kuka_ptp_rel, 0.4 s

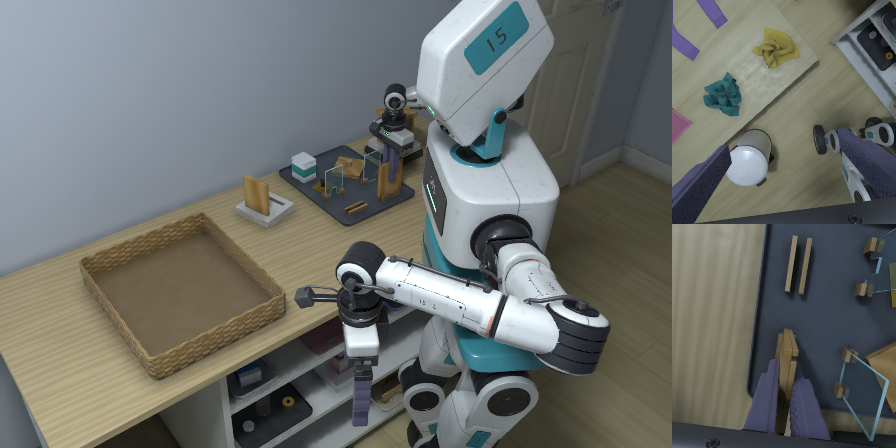R joints 95 134 -105 120 -99 82 134, 135 -561 79, 0 0 -100, 55 -83 0, 12. L joints -3 112 17 115 116 -93 29, 345 397 292, 0 0 -100, 0 -100 0, 128. Torso joints 382. Base. Camera 452 1139 1196, -7 -79 -60, -100 8 2

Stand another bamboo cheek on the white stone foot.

R: PTP_REL {A1 -0.29, A2 0.11, A3 1.07, A4 0.25, A5 0.57, A6 0.66, A7 -0.01}
R: GRIP(0.5)
L: PTP_REL {A1 0.04, A2 -0.05, A3 -0.04, A4 -0.01, A5 -0.03, A6 -0.02, A7 -0.02}
